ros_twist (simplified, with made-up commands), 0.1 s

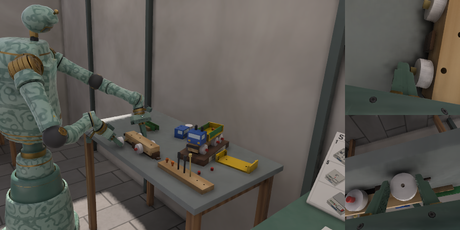R 435 -96 30, 63 29 -72, -41 91 1, 49. L 589 -24 31, 18 -39 -91, -91 -41 0, 0. Base. Camera 357 -1557 658, 23 92 -31, 97 -23 4

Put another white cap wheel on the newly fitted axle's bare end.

right_twist: {linear: {x: 0.021, y: 0.009, z: 0.000}, angular: {x: 0.00, y: 0.00, z: 0.00}}
right_gripper: {position: 0.039}
left_twist: {linear: {x: -0.014, y: -0.001, z: 0.001}, angular: {x: 0.00, y: 0.00, z: 0.00}}
left_gripper: {position: 0.000}
cmd_vel: {linear: {x: 0.000, y: 0.000}, angular: {z: 0.00}}
